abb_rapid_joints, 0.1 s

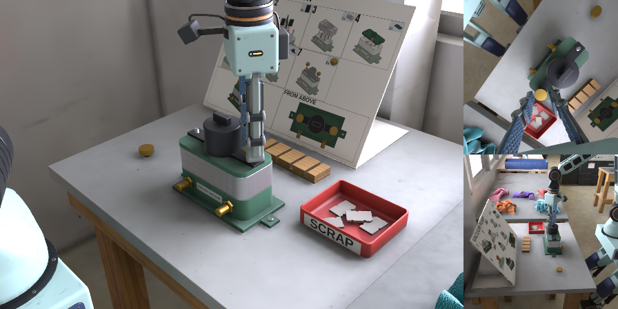R joints 30 8 23 117 -4 56 -151, 409 -64 138, -1 0 -100, 58 81 0, 35. Torso joints 280. Camera -55 -538 513, 57 64 -51, 73 -68 -5
MoveAbsJ [30.5,7.6,22.5,117.5,-3.6,55.9,-150.6], vmax, fine, tool0;
g_MoveTo 35.2;
Set_torso [280.4];

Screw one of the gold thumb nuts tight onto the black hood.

MoveAbsJ [31.7,7.6,23.9,117.5,-3.9,55.9,-168.1], vmax, fine, tool0;
